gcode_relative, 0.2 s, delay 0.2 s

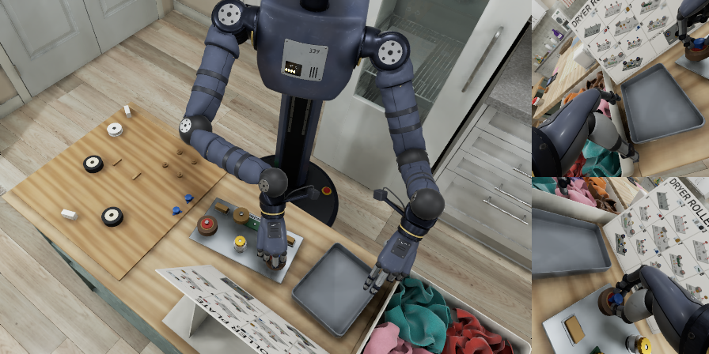R 606 47 73, 0 0 -100, 96 28 0, 16, tips 15 29 124, 24 60 126, 7 61 126, -10 40 66, -21 39 59. L 599 310 118, 0 0 -100, -94 33 0, 96, tips 15 12 123, 24 -105 124, 6 -106 125, -10 -40 66, -21 -39 60. Base. Camera 1061 75 1075, -57 -9 -82, -23 97 5

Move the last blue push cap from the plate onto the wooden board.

T1 G91 G1 X0.0 Y0.0 Z0.0 A0.0 B0.0 C0.0 S0.0
T1 M100 (thumb) 1.0 6.5 -4.0
T1 M100 (index) -0.9 -4.5 -1.8
T1 M100 (middle) -0.2 -3.3 -2.1
T1 M100 (ring) 0.0 -1.0 -1.0
T1 M100 (little) 1.0 0.0 -1.3
